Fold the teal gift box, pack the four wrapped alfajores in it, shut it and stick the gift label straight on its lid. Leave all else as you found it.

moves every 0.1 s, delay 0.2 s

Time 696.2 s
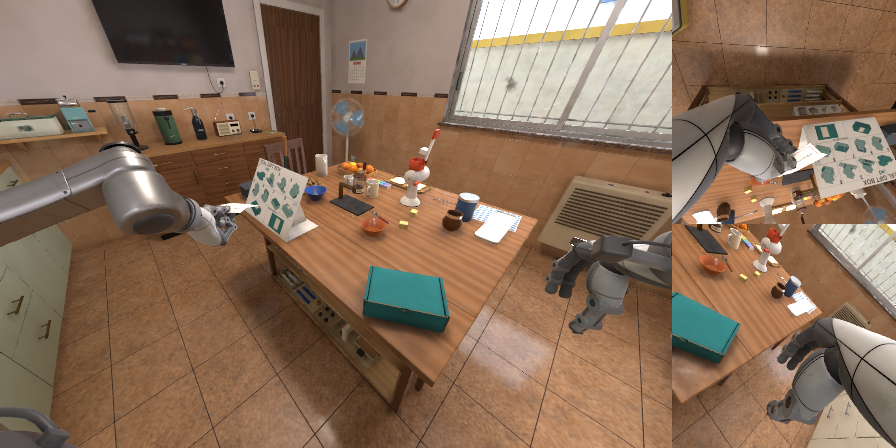C532 R588573302500600500542500591053t513516634i525586636m507585635r489543571e648521229 L430572370513508599501400508000t517458634i526447635m506445634r489453560e355553282 E515532

Lt497480492
Lt497480492
Lt497480492
Lt497480492
Lt497480492
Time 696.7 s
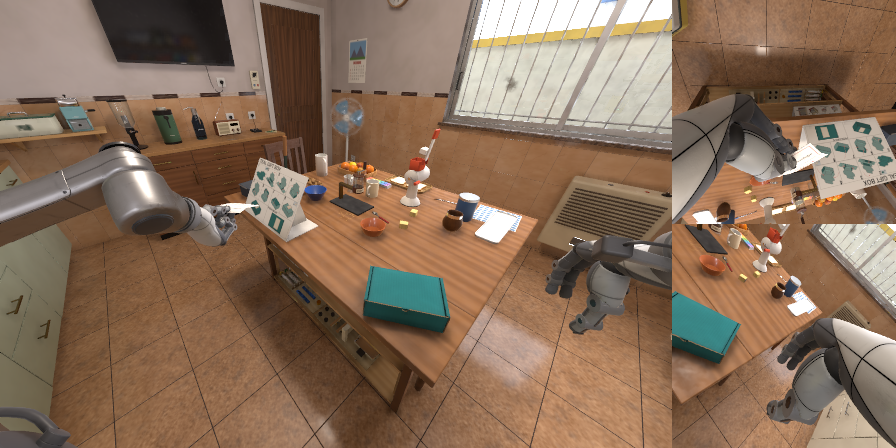C533 R588573302500600500542500591053t513516634i525586636m507585635r489543571e649521228 L430572370513508599501400508000t517458634i526447635m506445634r489453560e355553282 E515532

Lt497480492
Lt497480492
Lt497480492 E496503
Lt497480492 E477514
Lt497480492i499503499 E450531
Lt497480492 E428544
Lt497480492 E426544
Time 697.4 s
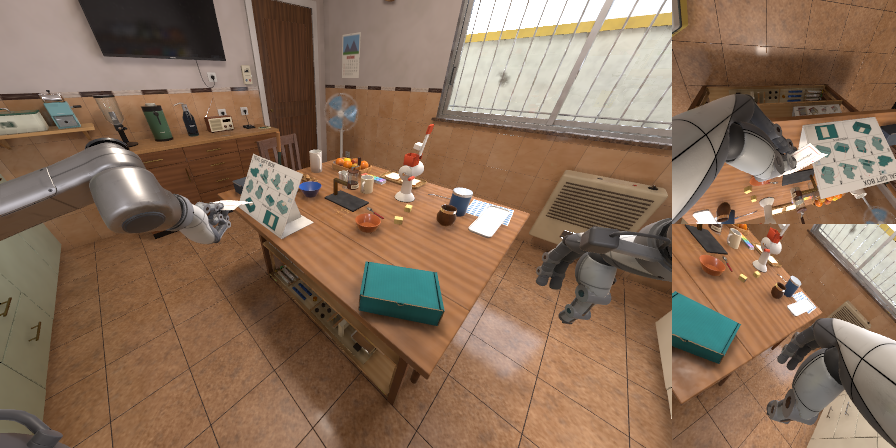C533 R586573304500600500540500592053t513516634i525586636m507585635r489543571e648521232 L427572368510508599501400508000t517458634i526447635m506445634r489453560e354552278 E514533

Lt496480492 E447531
Lt496480492
Lt496480492
Lt496480492
Lt496480492
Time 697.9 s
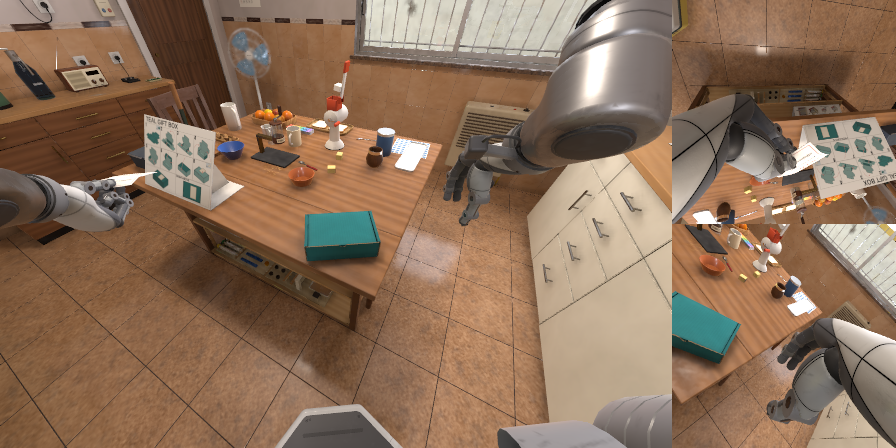C544 R557568329500600500510500600053t513516634i525586636m507585635r489543571e639516279 L386567340479508597498400508000t517457634i526446636m506445634r489453560e344548232 E496544

Lt496480492
Lt496480492
R500500500500501500500t500501500i500498500m500499500 L502499499t496480492
R498504508498506502500t501505500i500495500m500495500 L518503502499500500500t496480492e501515525
R495509519496511505500t501508500i500492500m500492500 L537507506498501500500t496480492e503527548
R493513527495515506500t502510500i500490500m500490500 L549508511497502500500t496480492
R494515528495517506500t502510500i500490500m500489500 L554508512497502499500t496480492
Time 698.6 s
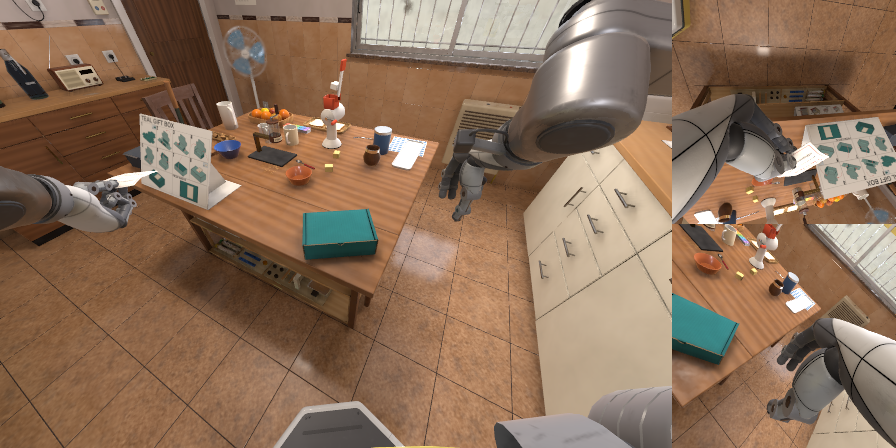C544 R556569331499600499513501599050t513518634i525583636m507584635r489543571e637516283 L388567340478509597498400509000t517457634i526446636m506445634r489453560e344550235 E495544

R493514527495517506500t502510500i500489500m500489500 L556508510497502499500t496480492i498504498
R493514526496517507500t502509500i500489500m500489500 L557508508497502500500t496480492
R493514526496517507500t502509501i500494500m500495500 L556508508497502500500t496480492i499504498e535508566
R492514527495517507500t500502500i500495499m500495499 L556508509497502499500t496480492e536492559
R492514527495517506500t501503500m500497500 L556508510497502499500t496480492e536481554
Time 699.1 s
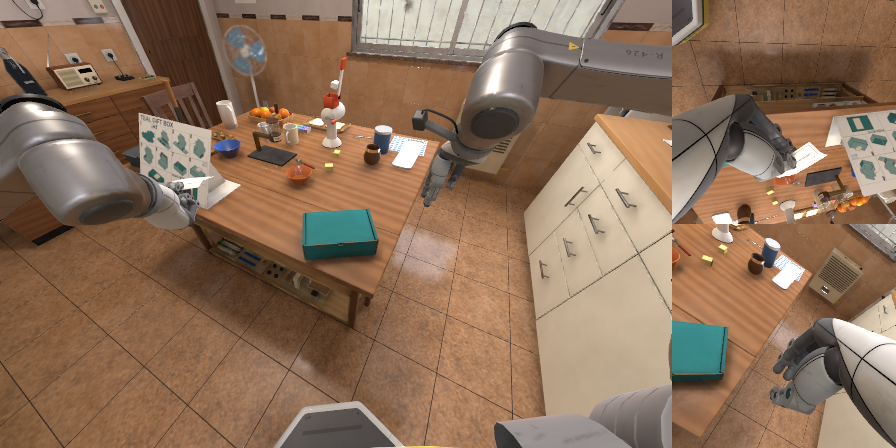C545 R551577347484598491544516589014t516534634i526565636m507565636r489543571e630521296 L419573345482515597498401515000t517457634i525446636m506445634r489453560e355564271 E495544

R492514527495517506500t500503499i500497499m500498499 L556509510496502499500t496480492e540476551
R493514527496517507500t501510497i499495499m500496498r500501498 L555509510496502499500t496480492e540474545
R492514527496518507500t500501500i500500501m500499500r500501500 L554509510496502499500t496480492e542477541
R492514526495518506500t500504499i500499500m500498500r500500499e483513519 L555509509496503499500t496480492e545480536
R492514526495517506500t499496501i500502500m500502501r500499501e481513519 L554510509496503499500t496480492e546488533
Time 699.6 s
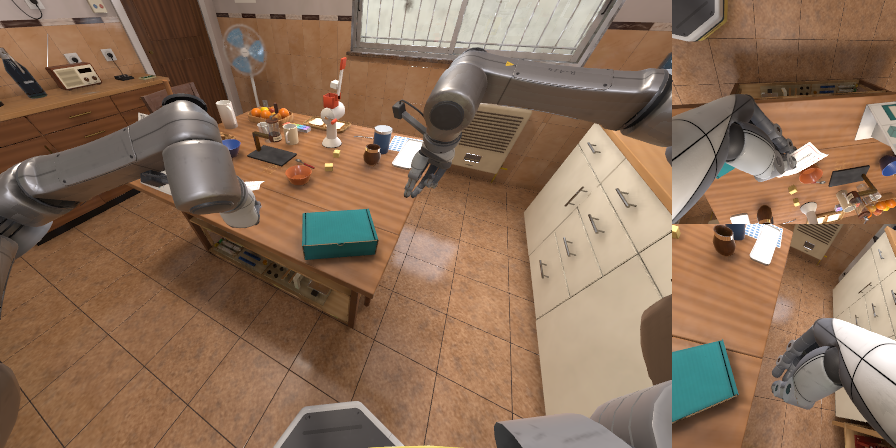C545 R546584360470595488564529571003t517541633i525560635m507561634r489543571e622527307 L446578351484520597498402520000t517457634i526446636m506445634r489453560e376555300 E495544

R491512527496517507500t500498501i500501500e483511517 L554508510497503499500t496480492e549497529
R491515526496517507500r500500501 L555510509496502498500t496480492e550497525
R492515526495517506500 L555509510496502498500t496480492e550492521
R492514526495517506500 L554509510497503499500t496480492
R491514525496517506500 L552510509497503499500t496480492
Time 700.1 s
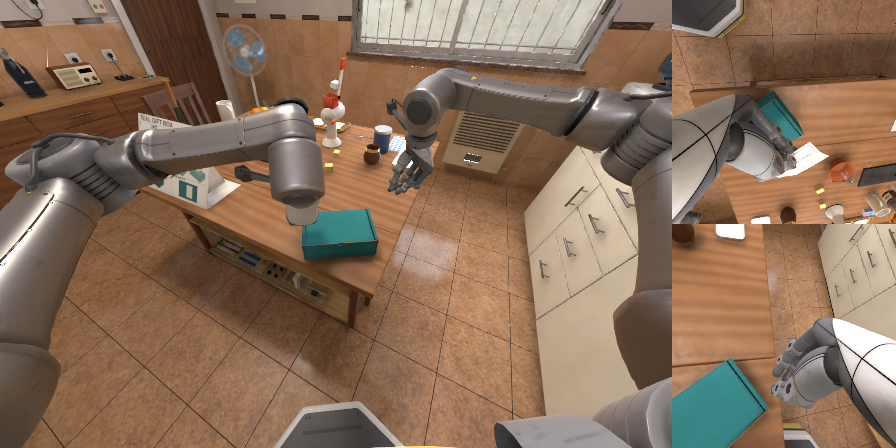C545 R540593377454588491580546540005t517540634i525561635m507562635r489543571e612533317 L479584357487527596497404527000t517457634i526446635m506445634r489453560e403547318 E495544

R490515523496517506500 L550512509497503498500t496480492
R488517517497514505500 L541520509497502498500t496480492
R485519509498509504500 L528531508498502499500t496480492
R483522501499505502500 L515542507t496480492
R481524495 L504551506t496480492
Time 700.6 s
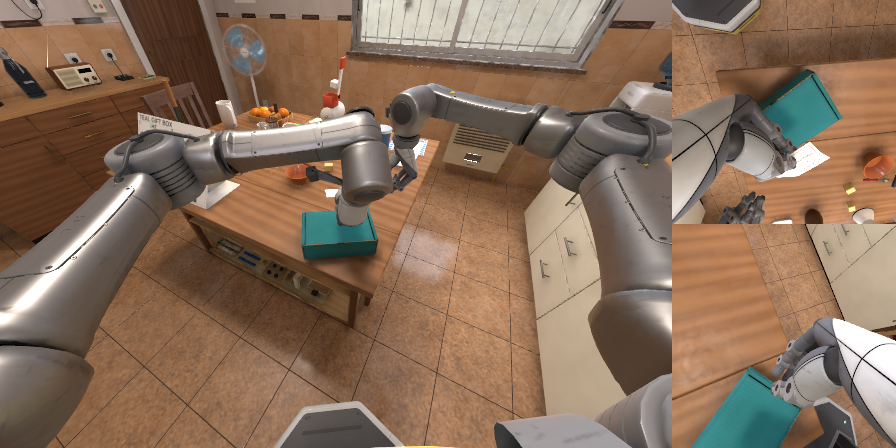C545 R534601389443582497582556512005t517540634i525561635m507562635r489543571e602541324 L505592363490532594498405532000t517457634i526446635m506445634r489453560e428549325 E495544

R485518494501501500500 L499541504t496480492
R492508495 L498520501t496480492
Lt496480492
Lt496480492
Lt496480492
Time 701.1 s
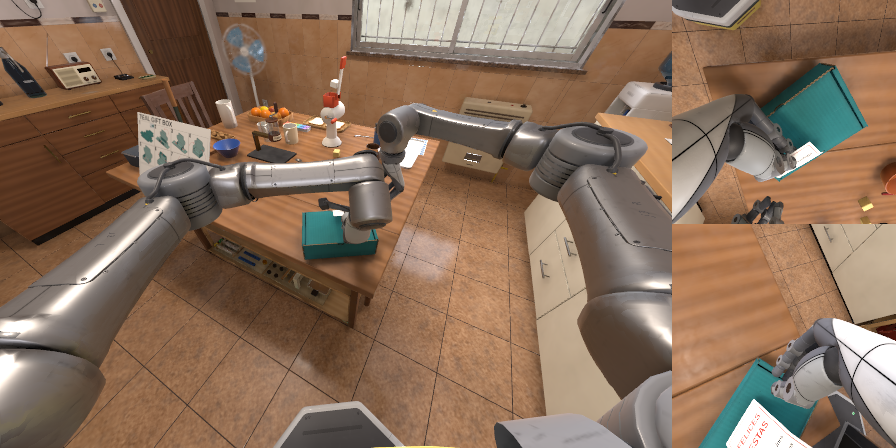C545 R528611388442582499581557509005t517540634i525561635m507562635r489543571e598547326 L508610365491532594498405532000t517457634i526446636m506445634r489453560e433561324 E495544

Lt496480492
R498499500 L498499499t496480492
R498499500 L498500498t496480492
L498500498t496480492
Lt496480492
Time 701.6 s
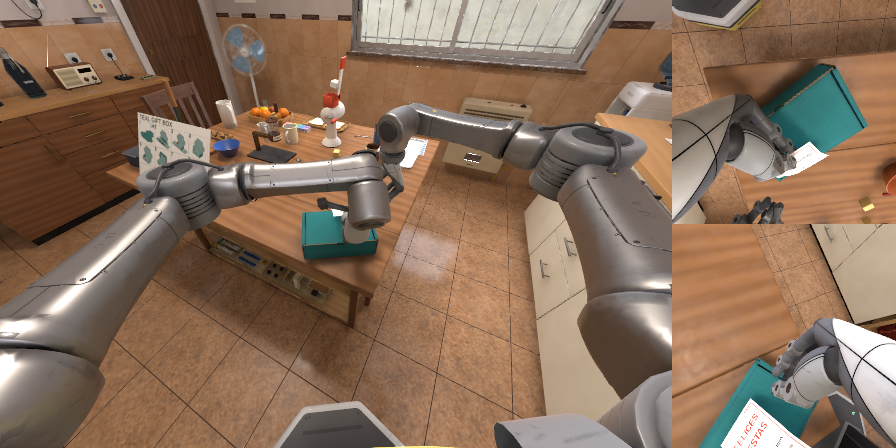C545 R528610388442582499581558509005t517540634i525561635m507562635r489543571e598547326 L507610365492532594498405532000t517457634i526446636m506445634r489453560e432561324 E495544

R499498500 Lt496480492
Lt496480492
R499499499 L499501499t496480492
L499507500500499500500t496480492
L499513500t496480492
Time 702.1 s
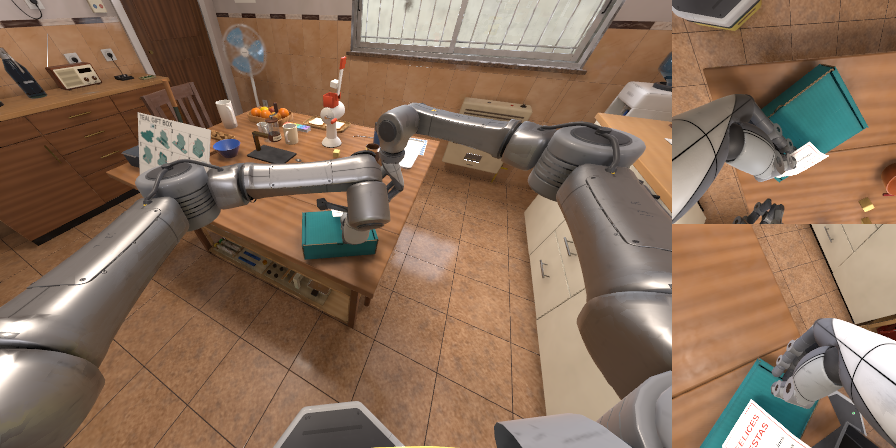C545 R528610389442582499581558509005t517540634i525561635m507562635r489543571e598547327 L507611365492532594498405532000t517457634i526446636m506445634r489453560e431561324 E495544

L499514500t496480492
L499512499t496480492
L499510498t496480492
L499510499t496480492
L499510499t496480492
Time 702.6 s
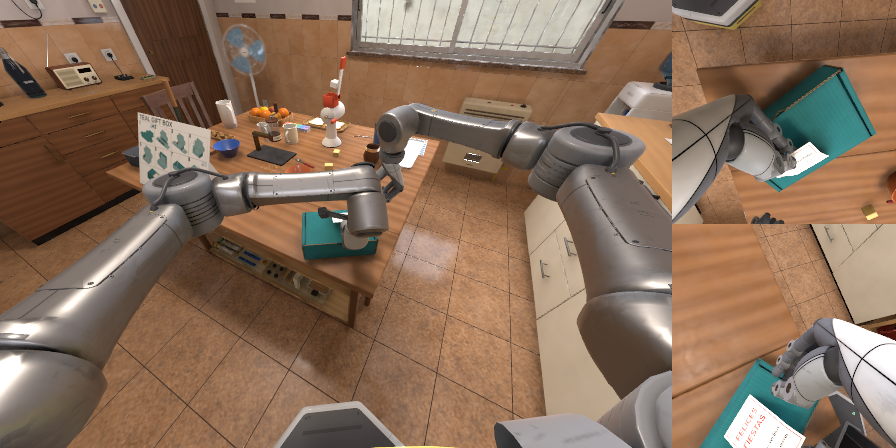C545 R528610388442582499581558509005t517540634i525561635m507562635r489543571e598547327 L507617365491532594497405532000t517457634i526446636m506445634r489453560e432565324 E495544

R495500498 L499509499t496480492
R479504498 L499505499t496480492
R463509498 Lt496480492
R455511497 Lt496480492
R458511497 Lt496480492
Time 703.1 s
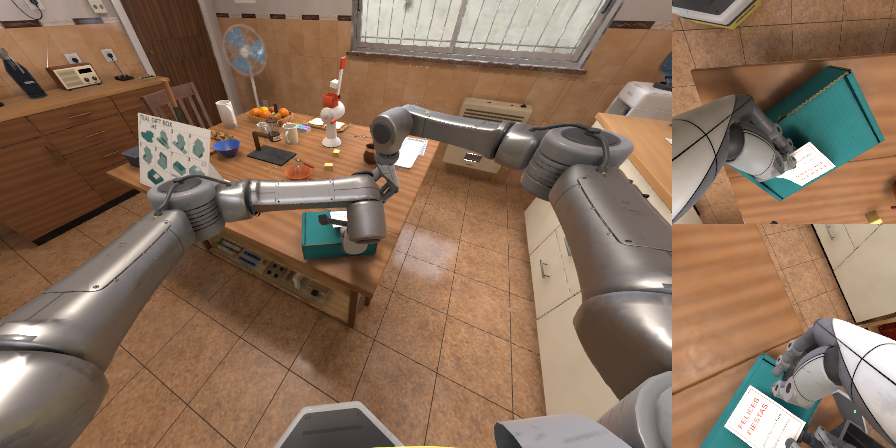C545 R522612388442582499581558509005t517540634i525561635m507562635r489543571e595548328 L507622366491532594497405532000t517457634i526446636m506445634r489453560e432568323 E495544

R466512497 Lt496480492
R476514497 Lt496481492
R485514497 Lt496481492
R493512498 Lt496481492
R497509499 Lt496480492
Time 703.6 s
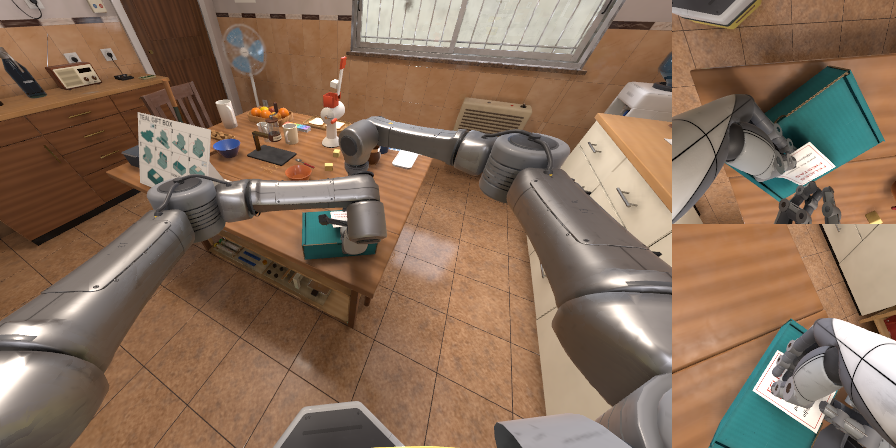C545 R505618387442582499581557509005t517540634i525561635m507562635r489543571e581552333 L507622366491532594497405532000t517457634i526446636m506445634r489453560e432568323 E495544

R499507499 Lt496480492
Lt496481493
Lt495481493
R499499499 Lt496480492
Lt496480492i499503498
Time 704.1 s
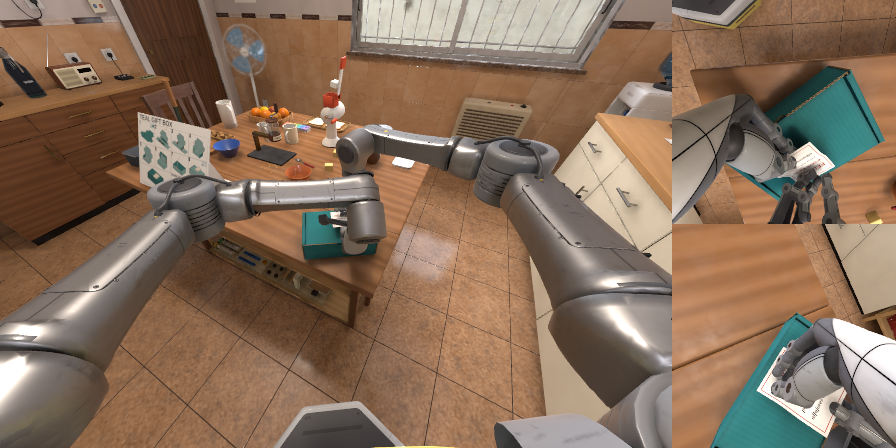C545 R503624387442582499581558509005t517540634i525561635m507562635r489543571e579555333 L507622366491532594497405532000t517457634i526446635m506445634r489453560e432568323 E495544

Lt496480492
Lt495480492
R500499498 L500499498t495480492
Lt495480492
L500498499t495480492
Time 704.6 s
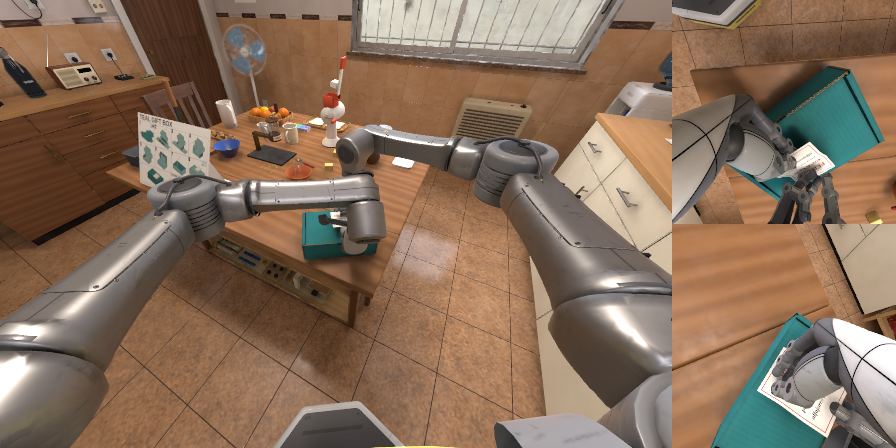C545 R503624387442582499581558509005t517540634i525561635m507562635r489543571e579555333 L507622366491532594497405532000t517457634i525446636m506445634r489453560e432568323 E495544

Lt495480492
Lt495480492
Lt496481493i500501500
Lt498491497m500503499
Lt500501500i500501500m500501500
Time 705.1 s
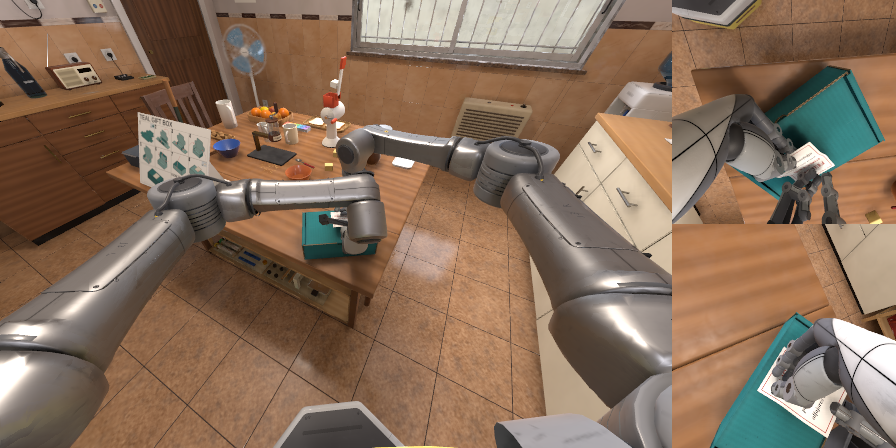C545 R503624387442582499581558509005t517540634i525561635m507562635r489543571e579555333 L507622365491532594497405532000t517457634i525446636m506445634r489453560e433568323 E495544

Li499501500m500499500
Lt500501500i499500500
Li500499500m500498499
Lt500501500i500498500m500498500
Lt499505499i500493500m500495500r500501501
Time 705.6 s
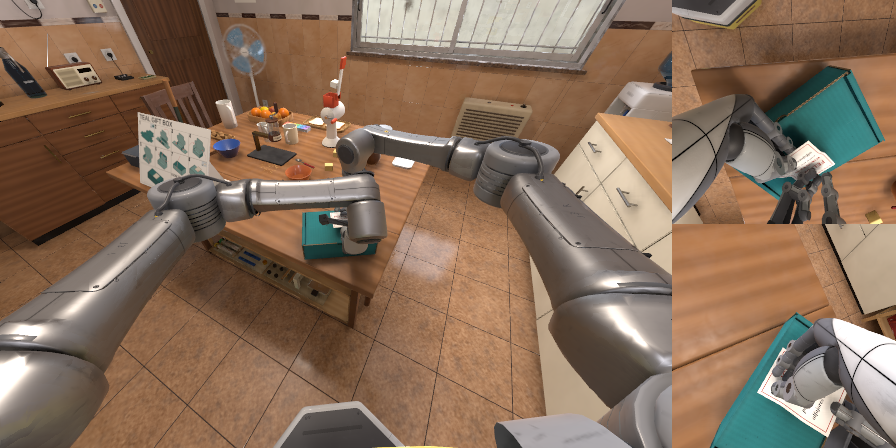C545 R503624387442582499581558509005t517540634i525561635m507562635r489543571e579555333 L507622365491532594497405532000t517459635i525445636m506444635r489453560e433568323 E495544

Lt499508500i501484501m500491501r500502505
Lt498510500i500480499m500487501r500501506
Lt499509500i500483497m501483502r500501506
R500499499 Lt499504500i500495498m501482502r500501505
Li500503501m501481503r500501504
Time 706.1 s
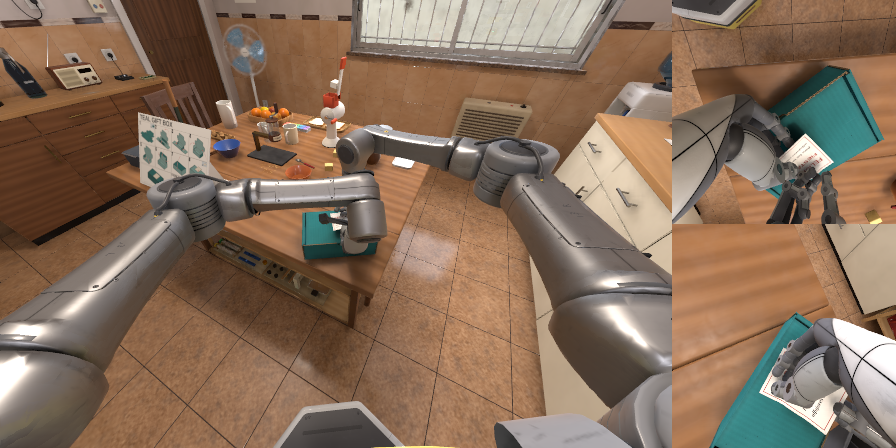C545 R503624387442582499581558509005t517540634i525561635m507561635r489543571e579555333 L507621366491532594497405532020t515469634i525427635m506439633r489455566e432567324 E495544

Lm501480503r500501503
R499500500 Lm501479504
R499501500 L499505499i500502500m501479504
R500502500 Lm501478504
R500502499 L499506498m501478503
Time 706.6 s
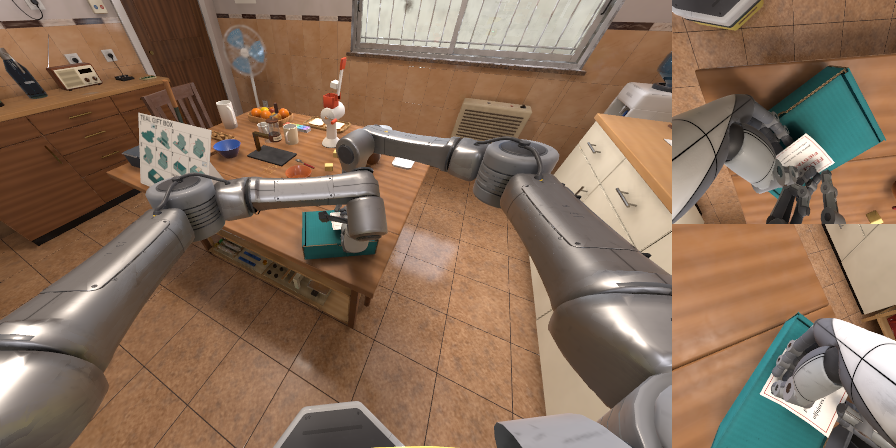C545 R503624388442582499581558509005t517540634i525561635m507561635r489543571e579555334 L507620366491533594497406533025t515471634i525427636m507434633r489457571e432567324 E495544

R500502499 L499506496m500477503
R500503500m500501501 L499505492m500477503
R499503500 L500505488m500477503
R499503499 L500503482m501478502
R499503499i501502501m501505502 L499500475
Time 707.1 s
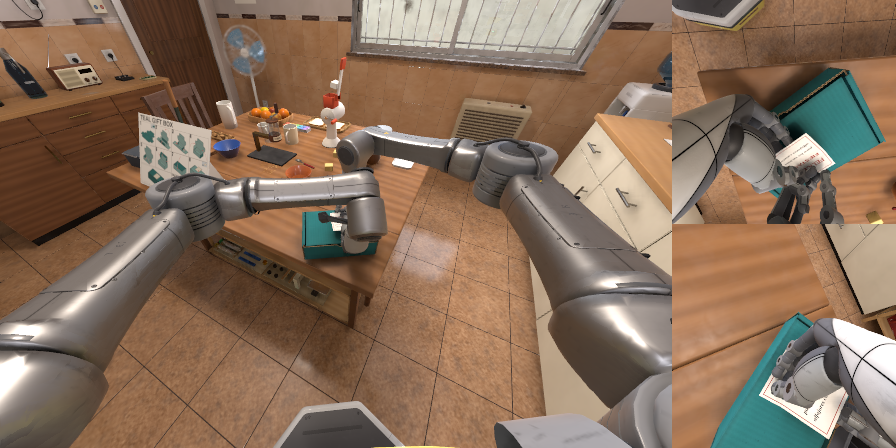C545 R504625388442582499581557509003t517540634i525560635m506558634r489543571e579556334 L507620365491533594496406533027t515471634i525428636m506429636r489457571e432567324 E495544

Ri501503501m501507503 L495493467
Rm501507503 L489484460m501482501
R499500499m501507503 L488483467m501489500
Rm501508503 L493490484m500510499
Lm499517499
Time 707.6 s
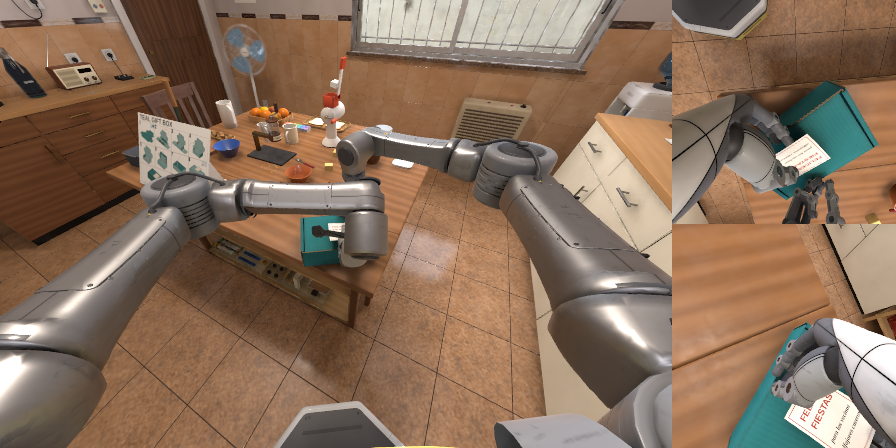C545 R503625387442582499581557509004t517540634i526562635m507559634r489543571e579556333 L505615350492533594497405532036t515471634i525428636m508409637r489457571e431566324 E495544

Ri500499500m500507502 L500500500500499500500m499515499
Lm500508499
hold
hold
R500495499t500497500i500503500m500510503 L477497490508508506500i500500499e483487499
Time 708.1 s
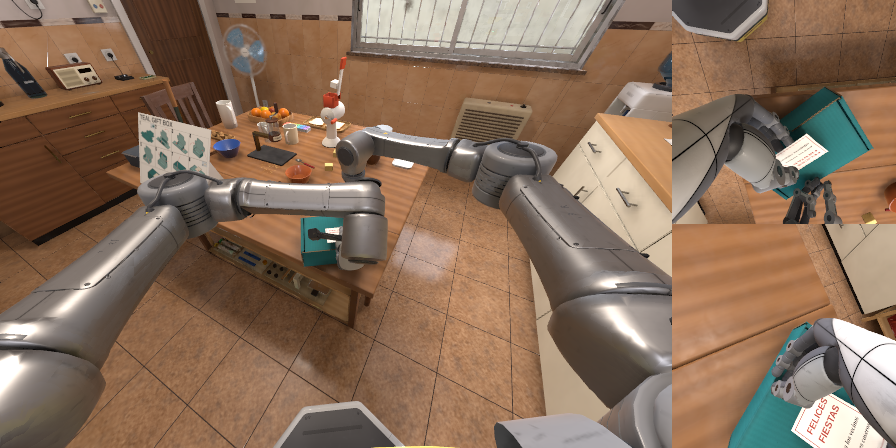C545 R503625387442582499581557509005t517540634i526561635m507560635r489543571e579556333 L504614348491532594497405532028t515471634i525428636m507427636r489457571e430565324 E495544

R500489499500500499500t499494500i500506500m500515502 L455494482516517512500e468464499
R499486498500500496500t499491500i500509500m500517501 L447492481515520514500e461457497
R498488497501500491500t498490500i500511500m500508499 L450492485510519515500e460466493
R498493497501500486500t499491500i500509500m500502499 L454492491505519516500e457469488
R498497498500500482500m500498499 L458493495501519516500i500500501e453467483
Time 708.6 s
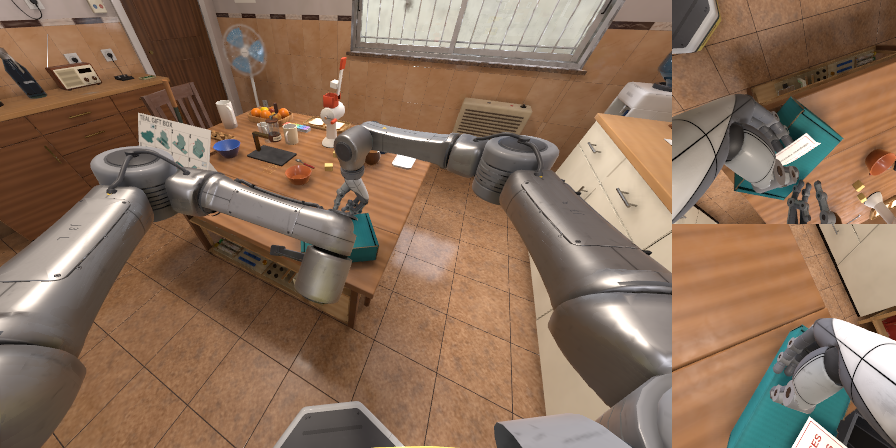C545 R503621387446584499584554509024t516533634i526569635m507577637r489543571e578553334 L487612342510514598518402512027t515471634i525428635m507427635r489457571e419554323 E495544

R498498498500499479500 L460493497499519516500e453462479
R498499497501499478500 L460493497499519517500e452463474
R498497496501500479500 L461491497499519517500e449469467
R499500496501500479500 L462492497498518516500e451470462
R499504498501500481500 L467493498498516514500e462470464
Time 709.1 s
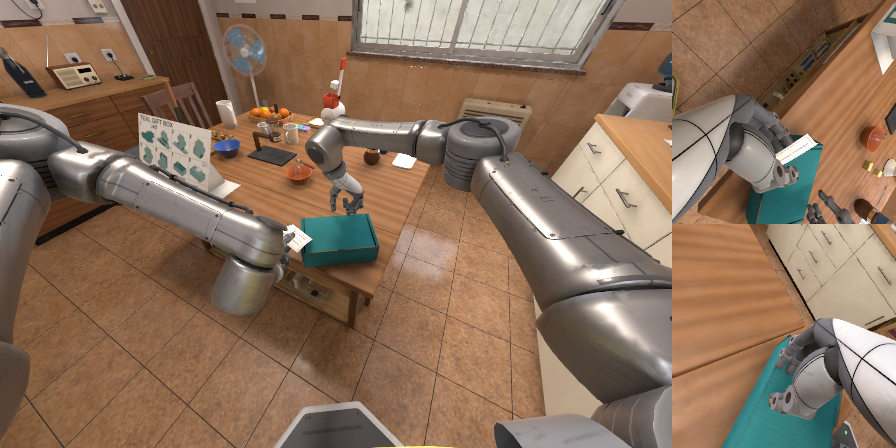C545 R504621386478597500597522510034t514525634i526576635m507576636r489543571e561547336 L467609339540520589548412498027t515471634i525428636m507427635r489457571e396536313 E495544

R500509498501500485500 L475494498499513511500i501500500e473476470
R501513498501500491500 L487496499499507507500
R501514499
R502510499
R502502498 L502500499500500500500
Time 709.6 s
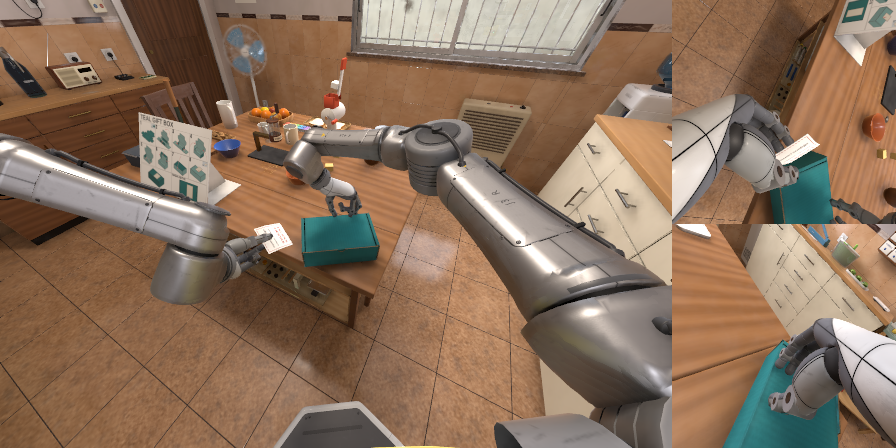C545 R505625386503600501599497510034t514525634i526576635m507576636r489543571e545548335 L454606338555531578563423487027t515471634i526428636m507427635r489457571e378523297 E495544

R502496494 Li499499500
R502491488
R503491481e507488501
R503498475e506489501
R503506481 L501499499
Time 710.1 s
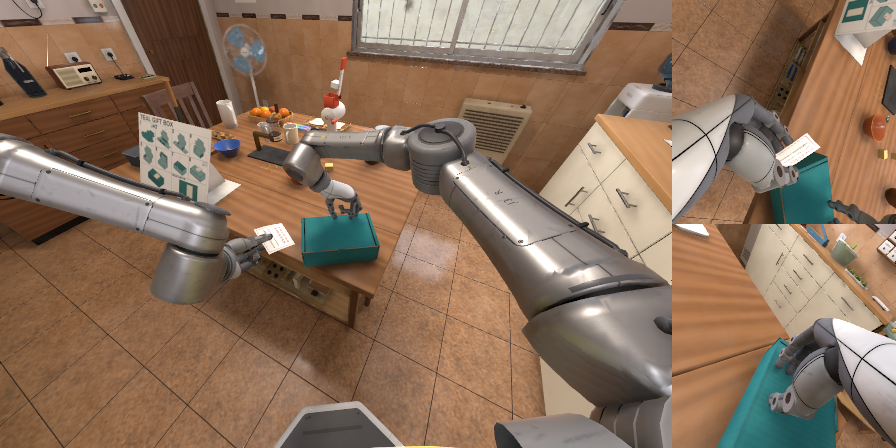C545 R505624382503600501599497510035t514525634i526576635m507576636r489543571e546548335 L454607338555532578563423487028t515471634i526427636m507427635r489457571e378523297 E495544

R501511490499500500500 Li500501500
R501508497
R501502498
R502496494e500494499
R502490488e500485499 Li500500499
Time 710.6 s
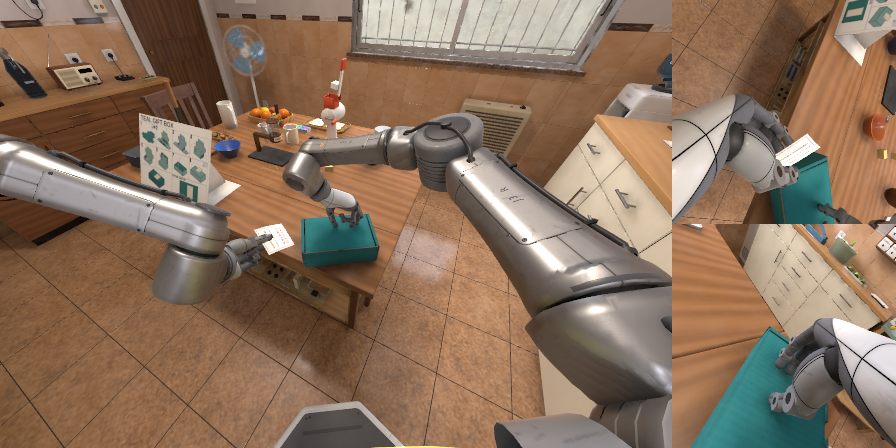C545 R506627376503600501599497511034t514526634i526576635m507576636r489543571e548546336 L454607338554531578563423487027t515471634i525428636m507427635r489457571e378523297 E495544

R503490481e503487500
R503497475e505493500
R503507481e504503500
R502511491
R501508497 Li500500501
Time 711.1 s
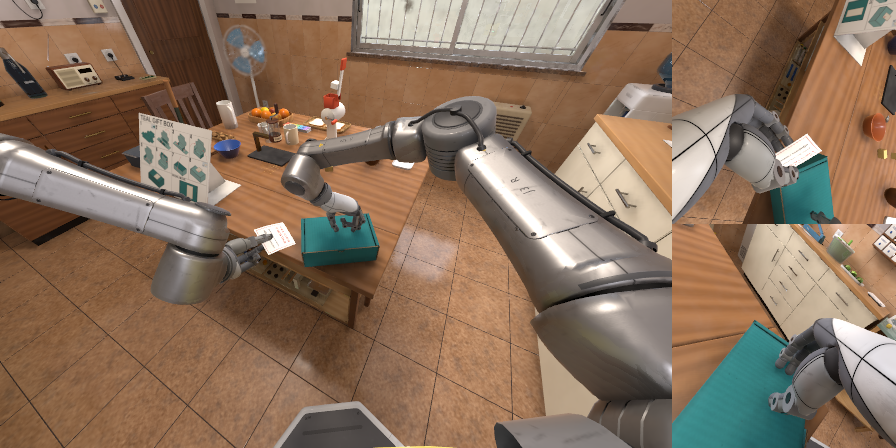C545 R506625368503600502599497511035t514525634i526576635m507576636r489543571e551540336 L454606338554531578563423487027t515471634i525428635m507427635r489457571e378523297 E495544

R501501499
R504494499499498500500
R510485498499496501500
R523477497499489503500
R536473495498483505500
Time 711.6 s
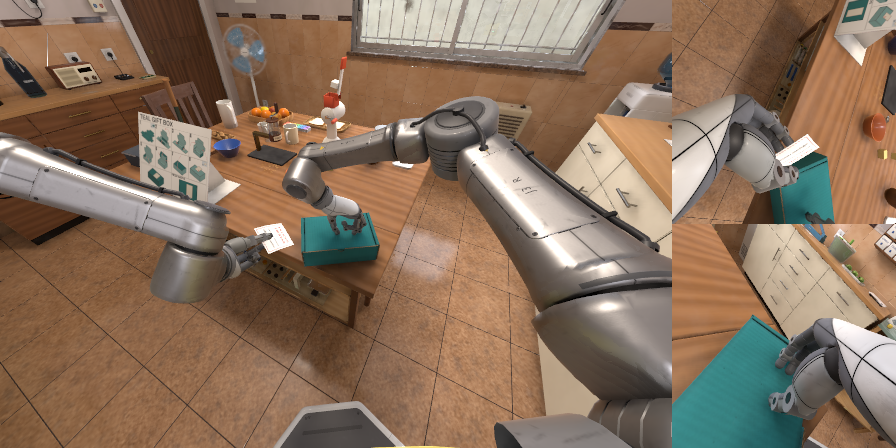C545 R507626367503600501599497512034t514525634i526576635m507576636r489543571e552541335 L454606338554531578563423487027t515471634i525428636m507427635r489457571e378522297 E495544

R544472495497479506500
R546473495496478506500
R545474495496479506500
R544473495497479506500
R544473495497478506500e565489469 Li501500500
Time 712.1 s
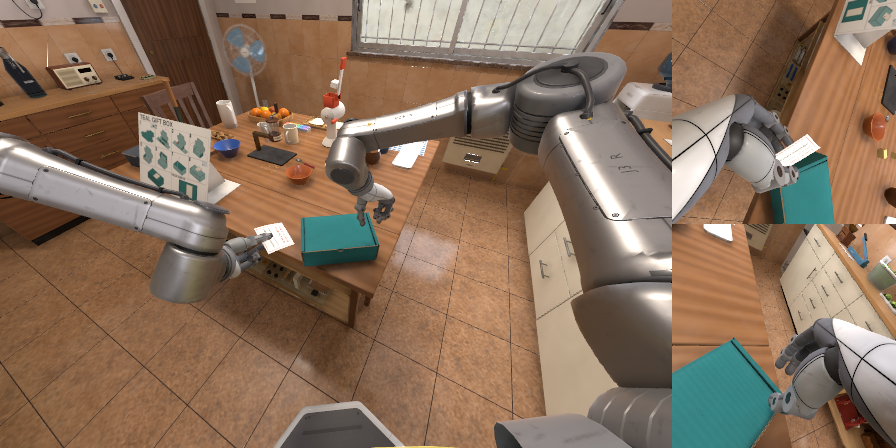C545 R527611365494600495589508545035t514525634i526576635m507576636r489543571e578526331 L454606338555531578563423487027t515471634i525428636m507427635r489457571e378522297 E495544

R542475496497479505500
R527485497498488503500
R509494498499496501500
hold
Li499499500
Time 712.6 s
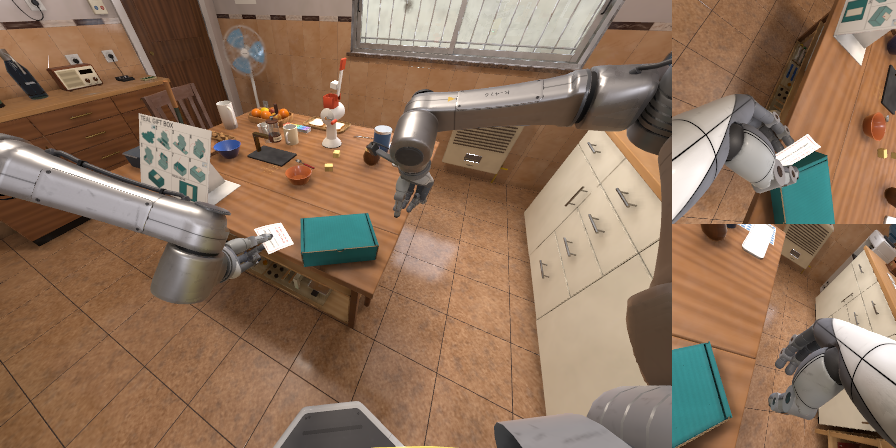C545 R545601363487599488569517570035t514525634i526576635m507576636r489543571e608520316 L454606338554532578563423487027t515471634i526428636m507427635r489457571e377523297 E495544

R500499499
hold
Li500500499
L500499499
hold
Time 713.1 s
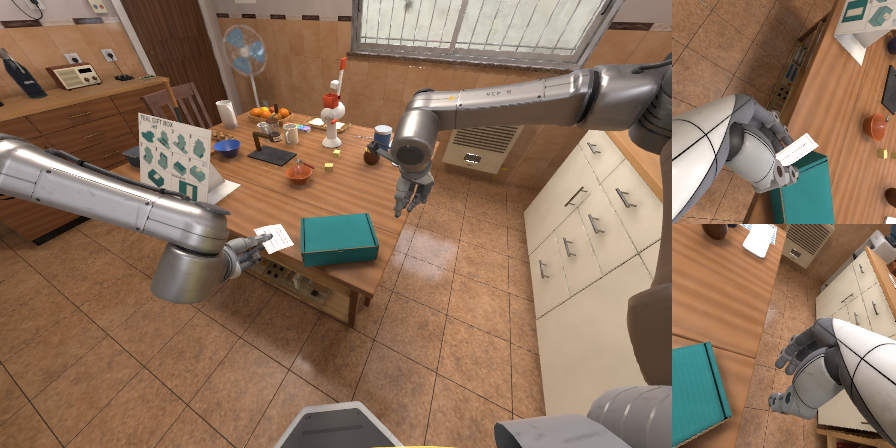C545 R545601363488599488569517570035t514525634i526576635m507576636r489543571e609520316 L454606338554532578563423487028t515471634i525427636m507427635r489457571e378523297 E495544

hold
hold
Li500500501
hold
Li500501501
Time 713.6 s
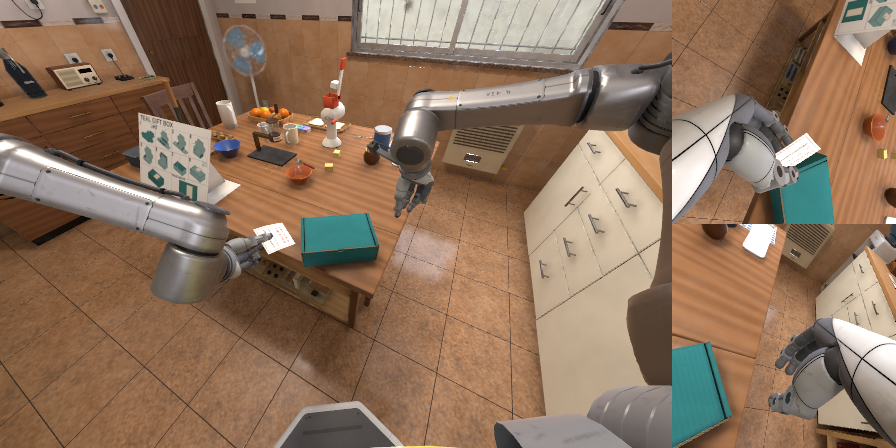C545 R545601363488599488569517570035t514525634i526576635m507576636r489543571e609520316 L454606338554532578563423487028t515471634i526427635m507427635r489457571e378523297 E495544

Li500501500
hold
hold
hold
hold
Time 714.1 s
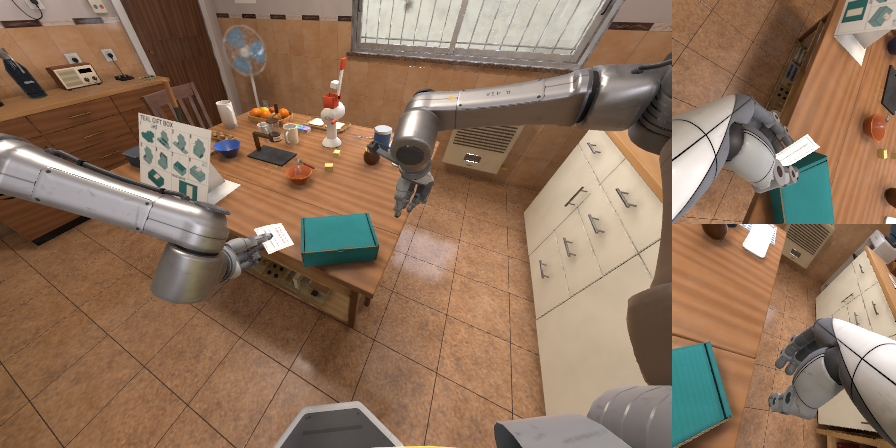C545 R545601363488599488569517570035t514525634i526576635m507576636r489543571e609520316 L454606338554532578563423487027t515471634i526428636m507427635r489457571e378523297 E495544

hold
hold
hold
R497501503499504502500t501503500i500498500m500497500 L511499500500495496500t500497500m500503500
R495503506499507504500t501507500i500494500m500493500 L522498501499489492500t501495500m500505500
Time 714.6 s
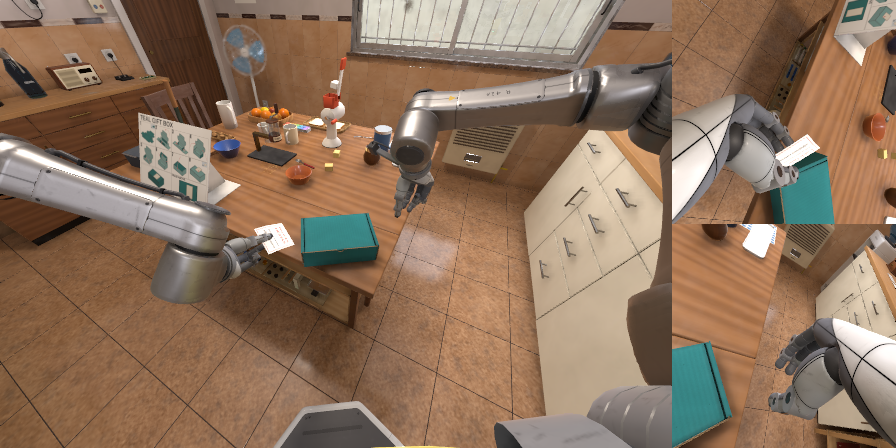C545 R545601363488599488569517570035t514525634i526576635m507576636r489543571e609520316 L454606338554532578563423487027t515471634i526428636m507427635r489457571e378523297 E495544

R494505508498508505500t502510500i500491500m500491500 L528498502499486490500t501495500m500505500
R494504508498508506500t502511500i500490500m500490500 L528498502499487490500t501495500m500505500e530514526
R493503508499508506500t501504500i500495500m500494500 L527497501499487490500t501495500m500505500e530513523
R493503507499508505500t501504500i500495500m500495500 L527497501499487489500t501496500m500506500e529515520
R493503506498508505500t500502499i499498499m500498499 L526498501499487489500t501496500m500506500e528516518
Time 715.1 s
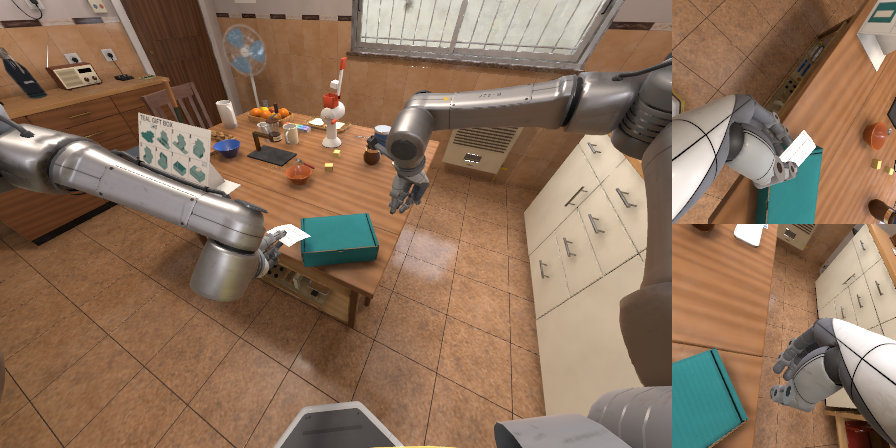C545 R542603366478597487576525560012t516537634i526565636m507565636r489543571e607523318 L465605340542526587552414501017t516465634i526428636m507434636r489457571e388529307 E495544

R493503507499508505500t501508498i499495499m500496498r500500498 L526498502499487490500t501496500m500506500
R493504508499508505500t500501500i500499500m500499500r501500500 L526499504499487491500t501496500m500506500
R493504508498509506500t500502500i500499500m500498500r501500500 L526500505498488491500t501496500
R493504508498509506500t500507497i499496498m500496498r500501498 L526501507498489491500t501496500
R492504508499509506500t500499500i500501500m500501500r499500501 L525502510498489492500t500500499i500501500m499502499
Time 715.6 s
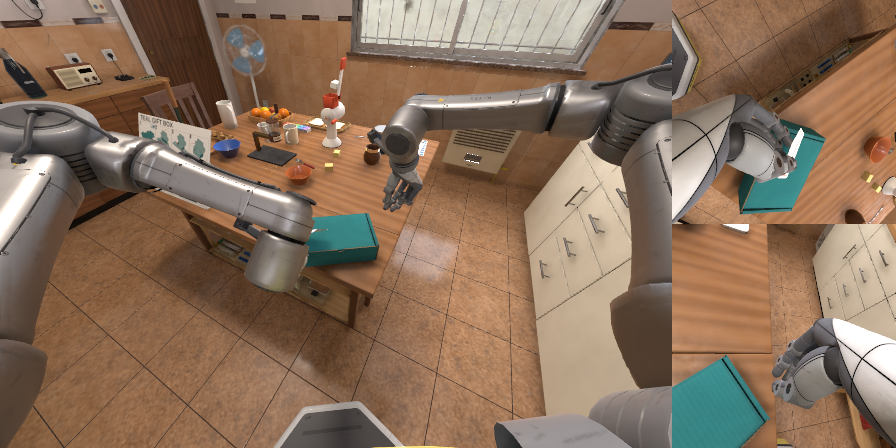C545 R538605371467594488581534547003t517541634i525561635m507561635r490543571e605526320 L479605342523522595533407514006t517458634i526428636m507443636r489457571e404536318 E495544

R491504508499509506500t499496502i501502501 L525504512498489493500t500496498i500504499m499504498r500500499e525513509
R492504509498509506500t499495502 L524505513497490493500t500494498r500500497e525511507
R492504509498510506500 L524505514497490493500t500494498
R492505508498510506500 L524505515497490494500t500494498i499502499m500503498r500500497
R491504509498510506500 L524504515497490494500t500495498m500504498r500500497
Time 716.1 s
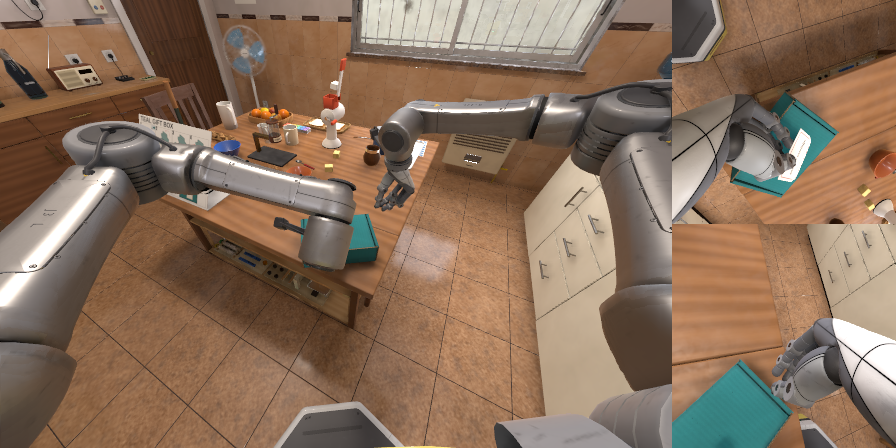C545 R533608376456589491584544533005t517540634i526562635m507561635r489543572e602531323 L491607348508525597517404523000t518455633i526431635m507446635r490457570e418544323 E495544

R491505509498510506500 L523505515497490493500t500494498i500502500m500505498r500500497
R490504508499510506500 L523505515497490493500t500493497i500502500m499506497r500500497
R491504507499509506500 L522505514497491494500t500491497i500503500r500499497
R495502504499505504500 L514502508499495496500t500489496i500504499m499507496r500499497
Lt500488496m500508496
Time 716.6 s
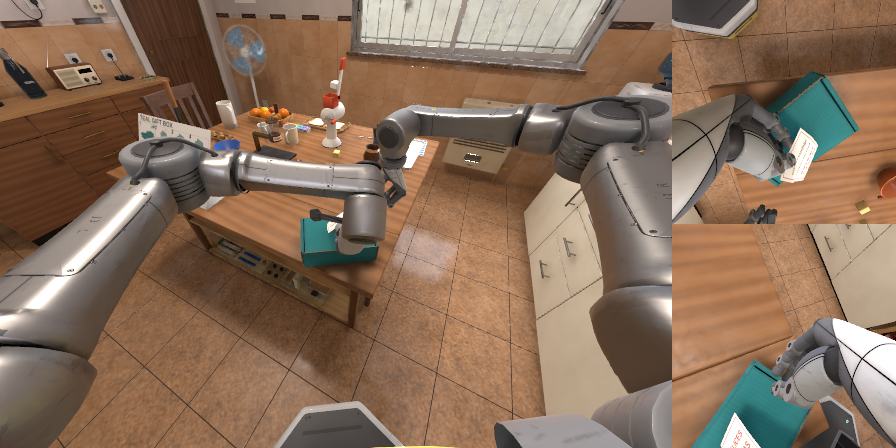C545 R528611382445583497582555513005t517540634i526562635m507561635r489543572e600536325 L505611358490532594499405532000t518454633i525433635m507446635r490456564e431551325 E495544

Lt500491497i500503499m500507497r500499498
Lt499494498i499502499m499506497
L499500499500501501500t499493497r499499499
L500501499499504507500t499493497r499498499
R499499499 L500502498499507514500t499493497
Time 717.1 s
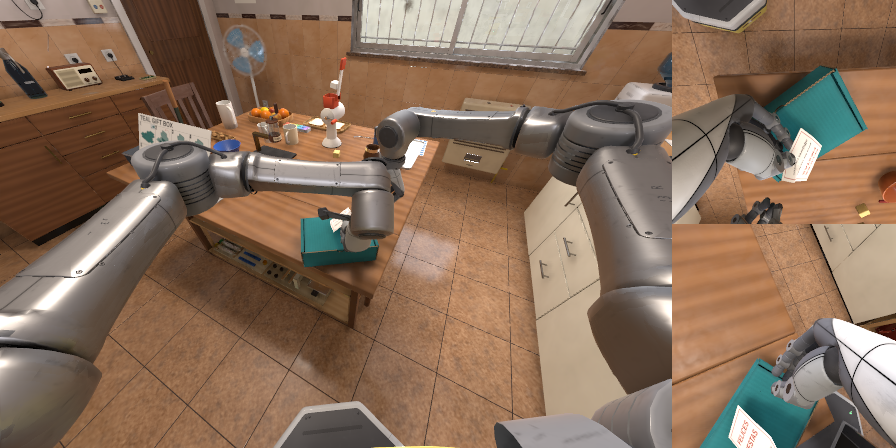C545 R527611383442582498581557510005t517540634i526562635m507561635r489543572e599538325 L507611359488532594496405532000t518453633i525433634m507446635r489455561e434553325 E495544

L500502497499508517500t499493498
L500502497499508518500t499493497
L500501498499508518500t499492497i500503499m500506497
L501502497498508517500t499491496i500504499m500507496
L500502497498508517500t499489496i500505499m500508496
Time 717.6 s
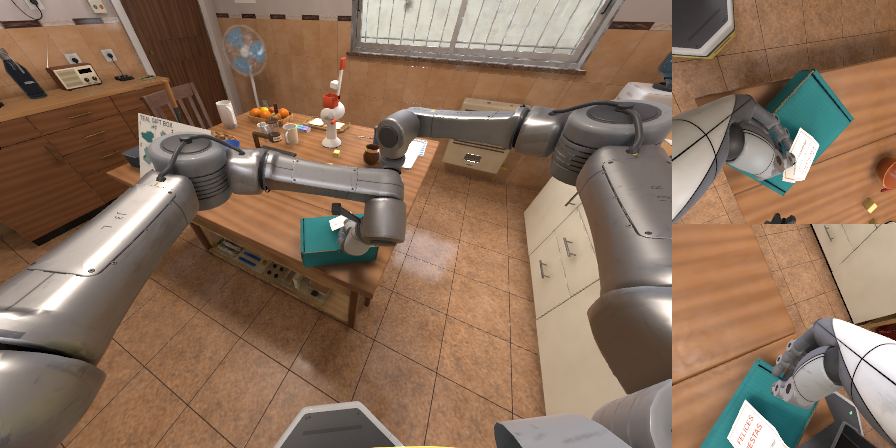C545 R527611383442582498581557510005t517540634i526562635m507561635r489543572e599538325 L507613359491532594522408533000t518453633i525433634m506446635r489453560e442549326 E495544

L500502497499507516500t499488496m499508496
L500501499500504510500t499488496
Lt499491496i499502499m498507496
L499499499t498493497m499507496
L499499499500500500500t498494498i500501500
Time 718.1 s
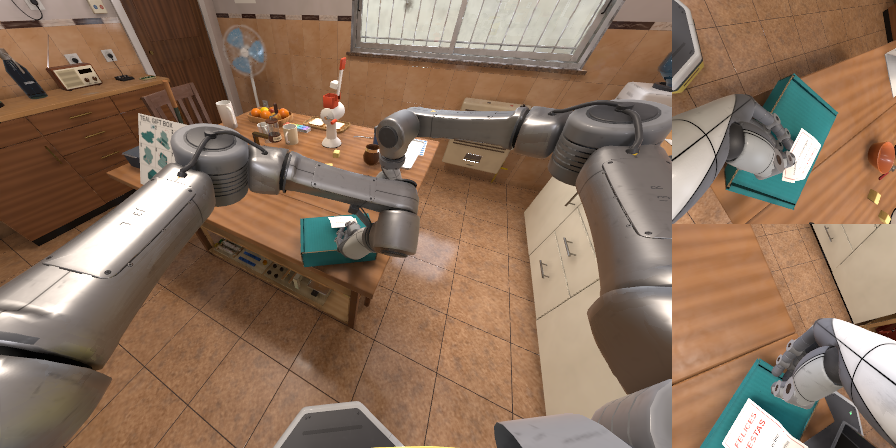C545 R527611383442582498581557510005t517540634i526562635m507561635r489543572e599538325 L508614358495532595552420530000t518453633i525434634m507446635r489453560e451547325 E495544

Lt498494498m500506497
R499499499500500499500t500498500i500502500m500502500 Lt498493498
R493500499500500494500t499494500i500505500m500506500 L499501499t498493497
R485500498501500489500t499491500i500508500m500509500 L499503500t498493497i500502499
R481500498501500486500t498490500i500510500m500510500 L499504500500501500500t498493497
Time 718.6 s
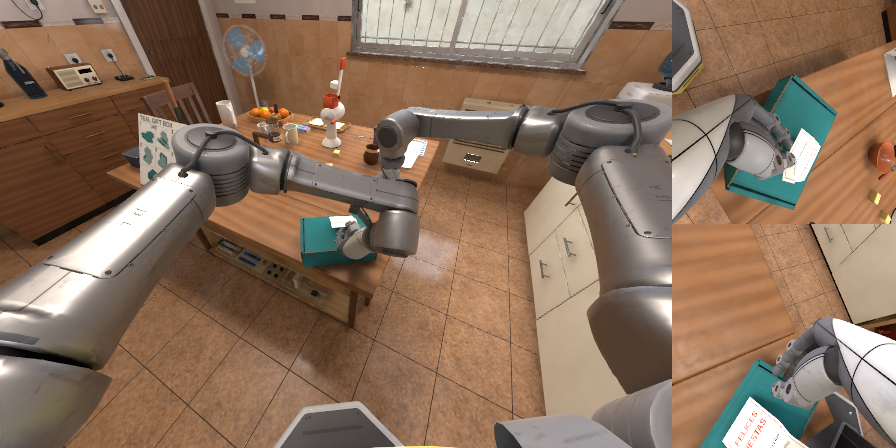C545 R527611383444583498582556510008t517539634i526563635m507562635r489543572e598538326 L508614358495532595552420530000t518453633i525433635m506446635r489453560e451547325 E495544

R482500497501500486500t499491500i500509500m500509500 L499503500t498493498
R482500497501500486500 L500503499500501500500t497493498
R483501498501500486500 L500504499t497493498
R483502498500500487500 L500504499t497493498
R482502497500499487500 L499504498t497493498
